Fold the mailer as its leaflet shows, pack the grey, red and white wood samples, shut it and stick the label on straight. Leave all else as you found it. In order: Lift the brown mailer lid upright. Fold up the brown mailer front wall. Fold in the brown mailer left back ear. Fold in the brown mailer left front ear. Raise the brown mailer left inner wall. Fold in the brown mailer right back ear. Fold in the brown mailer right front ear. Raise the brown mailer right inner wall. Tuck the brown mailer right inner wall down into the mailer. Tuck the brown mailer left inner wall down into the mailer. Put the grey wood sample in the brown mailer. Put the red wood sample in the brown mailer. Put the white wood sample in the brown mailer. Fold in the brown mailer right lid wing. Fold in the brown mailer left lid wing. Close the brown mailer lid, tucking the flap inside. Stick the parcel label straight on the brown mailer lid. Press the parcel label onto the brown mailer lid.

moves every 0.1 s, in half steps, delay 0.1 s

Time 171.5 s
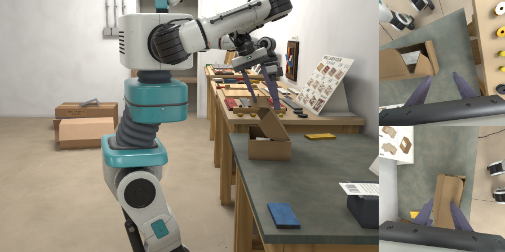C514 R567558608537593495408538512052e557479540 L593577644512597478522519596070e519510689

L520554414498494516500
L512556408500492514500
L510554412500492510500
L506548420500494508500
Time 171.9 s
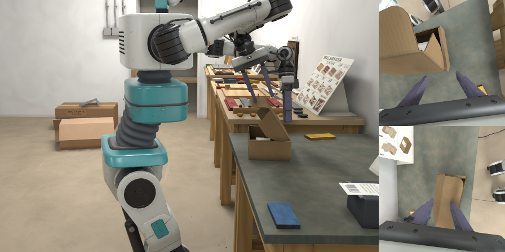C514 R567558608537593495408538512052e557479540 L597590623500597476515524596090e528516669

R496512500 L497544438500496506500
R488532500 L483542458
R482544502 L480534478500498500500
R484544502 L488516492
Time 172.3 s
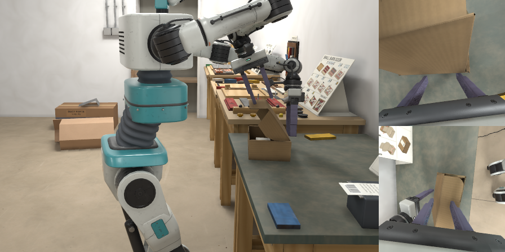C514 R565564608537593495408537512052e557481541 L595598613498597476512524596090e530521662

R490544502
R496550500 L496504498498500502500
R506554500
R512554498e504522508
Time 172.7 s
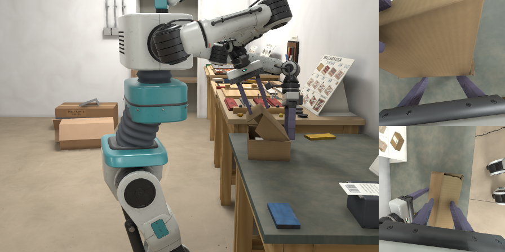C514 R563574608537593495408537512052e559487544 L594599613498597477512523596090e530521662

R516550498
R516542500
R510536500
R502530500
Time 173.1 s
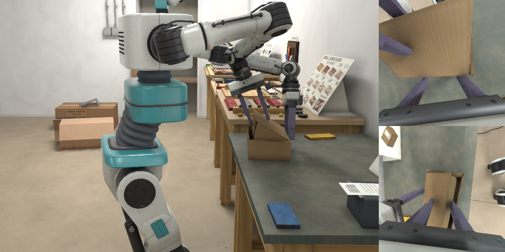C514 R565583608537593495408537512052e559491545 L594599613498597477512523596090e530521662

R498520500
hold
hold
R502504500
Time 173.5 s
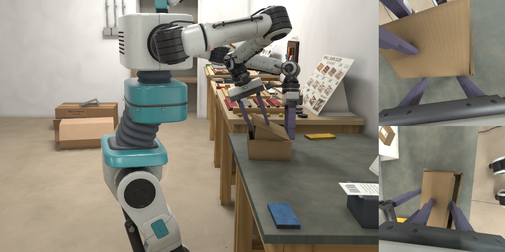C514 R564586608538592495408538512053e559492546 L594599613498597477512523596090e530521662

hold
R496506500500498504520
R486506502502498512500
R476508503502500518500
R472506505502500518500
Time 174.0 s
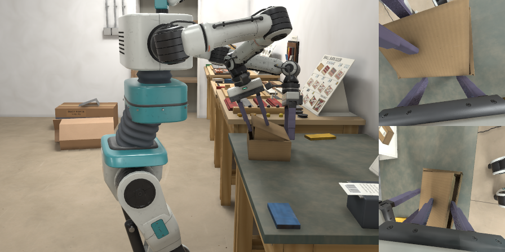C514 R563586608534594496407534512054e560493545 L594599613497597477512523596090e530521662

R472514505502500514500
R482532502
R486544500
R492542500
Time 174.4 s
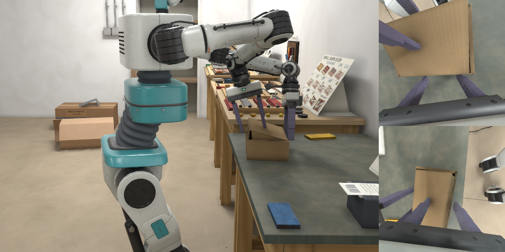C514 R558591609527596497405527512074e560497545 L594599613497597476512524596090e530521662

R496528500
R498512500500500502500
R498510498
hold
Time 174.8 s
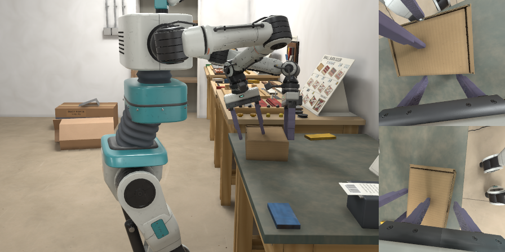C514 R558594609528596497405528513074e560499546 L594599613497597476512524596090e530521662

hold
R498462498 L511482524500500500460
R502420498500498504496 L517460550500500500460
R516414492 L509442562502500500460
R530442479498500498500 L495434564
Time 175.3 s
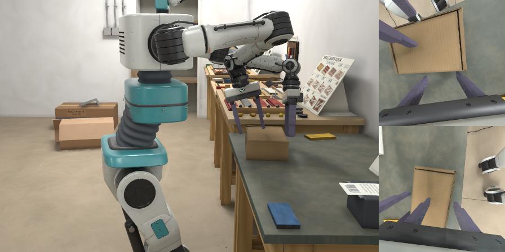C514 R559582608527596497404527512073e560492542 L596592621497597476512524596090e529517667

R559470459498500494500 L491432564502500500500
R583488444500500492500e505486434 L491434566502500500460
R593498434500500492500e502490430 L491434564504500500460
R592500430498500490500 L491440556504500502460
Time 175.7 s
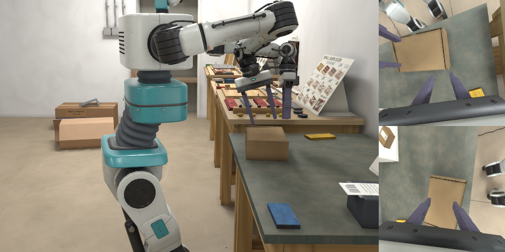C514 R572578599531595497406531512070e561489529 L594579634498598478512522597048e525509678

R588498428498500488500 L493464534502500502462
R584498424498498488500 L498488512
R578498418500498488500 L500500500
R572498412500500488500
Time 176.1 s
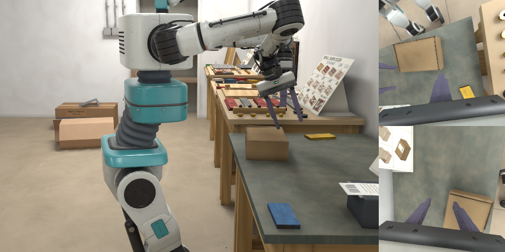C514 R591578583538592496408538510070e559489513 L593572640498598479512521597000e524507680

R564498407498500488500e480500424
R556498403498500488500e474498423
R544498397498498488500e466502415
R534498393498498488500e460512413
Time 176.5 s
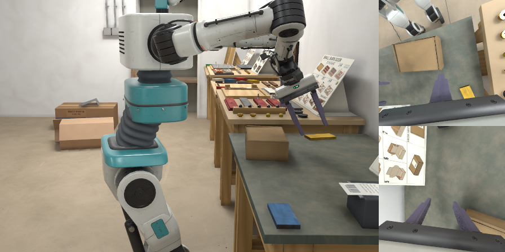C514 R605577559547588495412547509070e554489495 L593572640497598479512521597000e524507680

R524498393500500486500e450524405
R514498390500500488500e440536403
R501498388498500488500e428536404
R492498390498500488500e418544410
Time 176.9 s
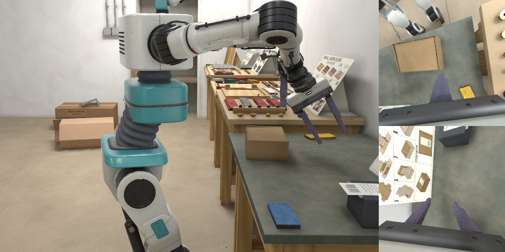C514 R609577538554584496416554508070e540496474 L593572640497598479512521597000e524507680

R484498390498500488500
R476498391498500490500
R468498393498500490500
R462498395498500490500
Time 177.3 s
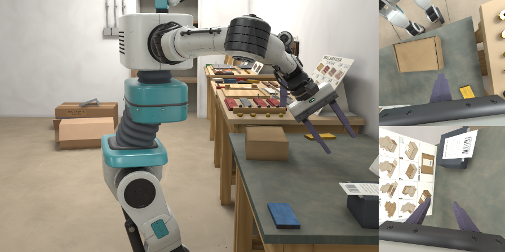C514 R603576511562578495422562507070e517506457 L593572640497598479512521597000e524507680

R456498399500500490500
R450498401500500492500
R448500401498500492500e356548489
R446498403498500492500e362540505
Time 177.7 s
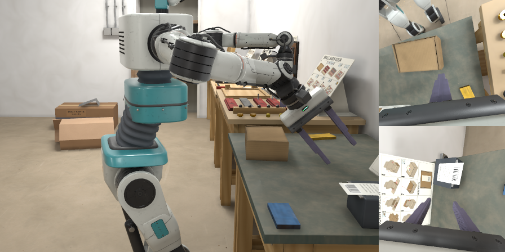C514 R594576492567574495426567506070e486516451 L593572640497598479512521597000e524507680

R448500411500500492500
R454500423500500494500
R473500453498500496500
R492500484
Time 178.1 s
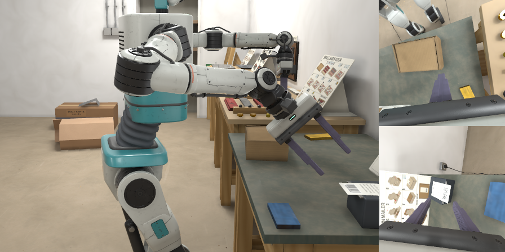C514 R583575474571570495430571505070e465518454 L593572640497598479512521597000e524507680

R502500498500502500500
hold
hold
R526528499500502502500
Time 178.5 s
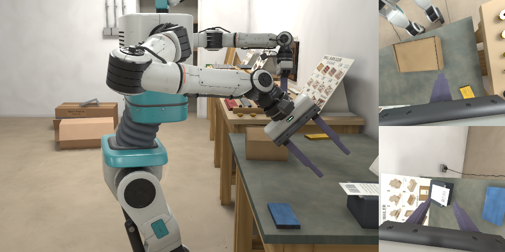C514 R583575473571570494430571506070e465518454 L593572640497598479512521597000e524507680

R550554497
R554556497500502500500
R542542497500502500460e554508495
R524524497500502500460e532504497
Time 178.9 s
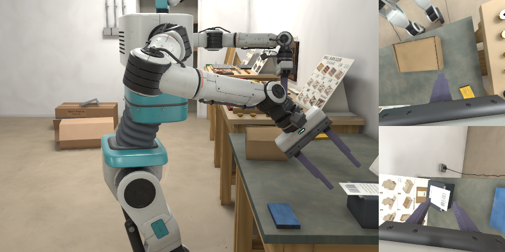C514 R594586473570571493429571507070e478519451 L593572640497598479512521597000e524507680

R512510500500500500460e516502500
R504504500e506500500
R500502500500500500460
R500500500500500500460
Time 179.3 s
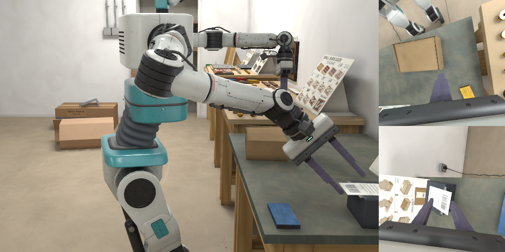C514 R594588473570571493429570507025e480519451 L593572640497598479512521597000e524507680

R506498498500500498474
R508502498
R500506498
R496490500
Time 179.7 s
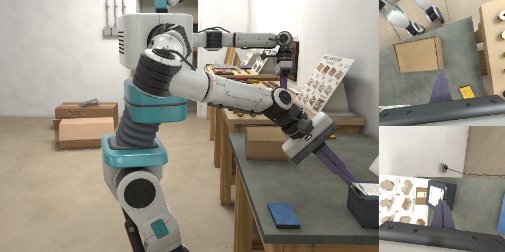C514 R595586473571570493430571507000e479519451 L593572640497598479512521597000e524507680

R490468500
R482438502
R478424500e470498505
R484420500e476502505
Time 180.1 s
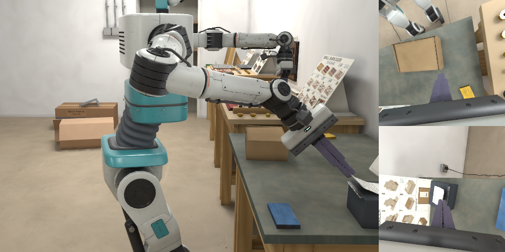C514 R592575473570571493430571507000e474518452 L593572640497598479512521597000e524507680

R488426502e482500502
R492454502e494500502
R498484500
hold
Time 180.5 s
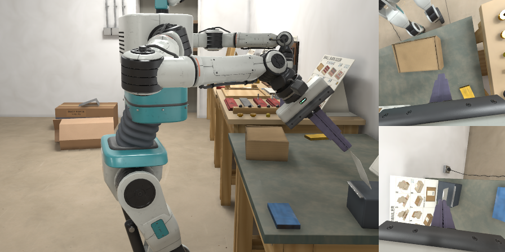C514 R590564473570571493430571507000e472519452 L593572640497598479512521597000e524507680

hold
R521502540
R542502581
R550500597
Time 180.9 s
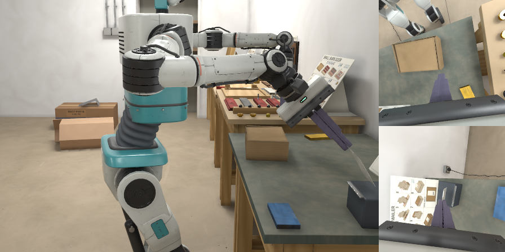C514 R593565479570571493430571507000e481516451 L593572640497598479512521597000e524507680

R548500597500502500500
R542500597
R540500597
R536502599
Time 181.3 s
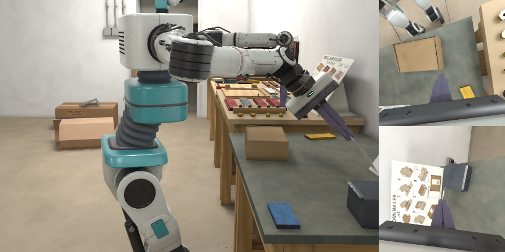C514 R604565503570571492430571508000e506509453 L593572640497598479512521597000e524507680

R532502601
R524500601500500500500e609464558
R518500604e601462564
R512500604500500500500
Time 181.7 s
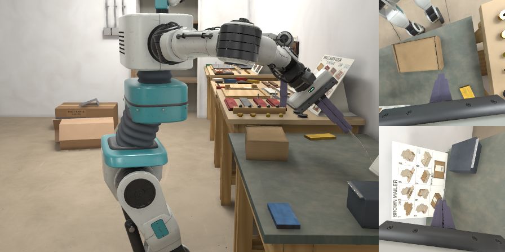C514 R610565522570571492430571508000e530501465 L593572640497598479512521597000e524507680

R504502606
R496500606
R488500606500502500500
R480502604e564488593
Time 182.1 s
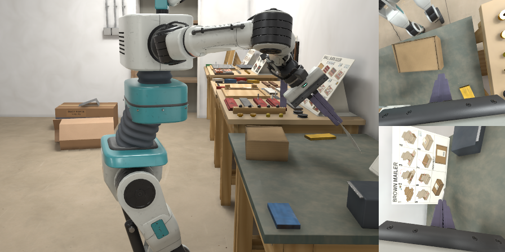C514 R610565548570571491430571508000e548498483 L593572640497598479512521597000e524507680

R472502603e554488595
R462500597e544494591
R454500595e536496593
R448502591
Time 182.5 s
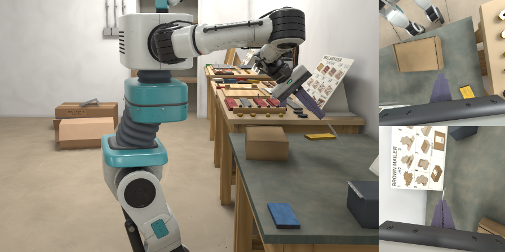C514 R602565570570571491430571508000e558496504 L593572640497598479512521597000e524507680

R442500587
R434500582
R430500580502500500500
R426502576e502502598
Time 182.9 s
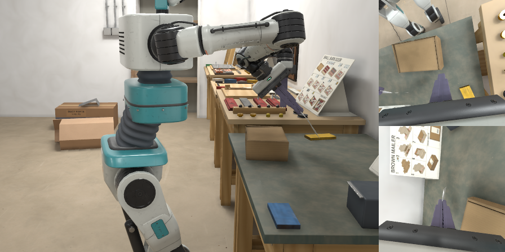C514 R590565586570571491430571508000e562497525 L593572640497598479512521597000e524507680

R424502572e490478606
R424500568500502500500e478458611
R429500560e472462599
R459500535e479478558
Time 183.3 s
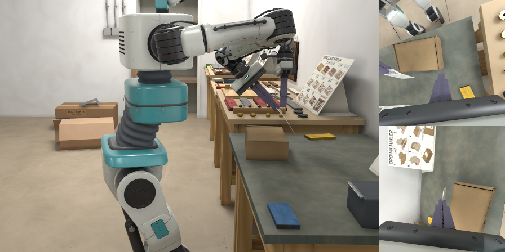C514 R573566602570571490430571510000e559491548 L593572640497598479512521597000e525507680

R488502510
R500502500
hold
R500502500 L496502494
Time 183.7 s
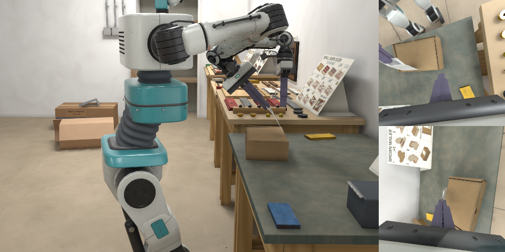C514 R570566604570571490430571510000e558490551 L593572640497598479512521597000e525507680

R498522500 L483508458
R494542502500502500500 L470516421500502500500
R478550504 L462520401
R462552505 L460520401500502500500
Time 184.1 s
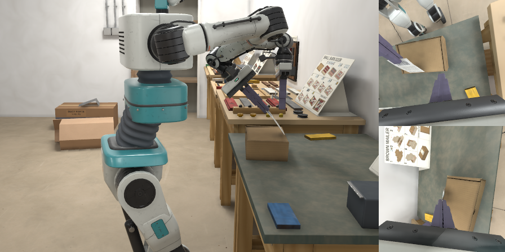C514 R568573605570571490430571510000e557495554 L588575626497598479513521597000e525508679

R458556505 L462526409500502500500
R466558505 L466534415500502500500
R478554502 L472548429
R486544502 L479560444
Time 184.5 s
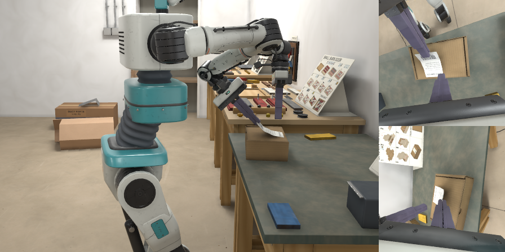C514 R561585606570571490430571510000e555503561 L580583607497598480514520597000e528512673

R492524502 L487560468
R496512502500500502515 L496550488
R502506500 L502530500
R504502500 L502518502
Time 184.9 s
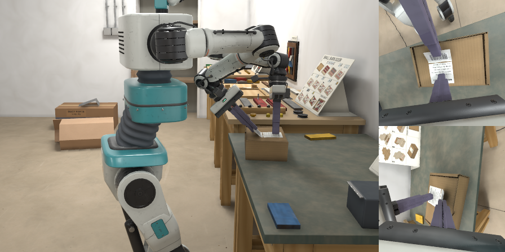C514 R560587606571569489432572510001e555505562 L578591603497598480514520597000e528516670

R506500500
R504498500
R486480502
R464468505500500502515
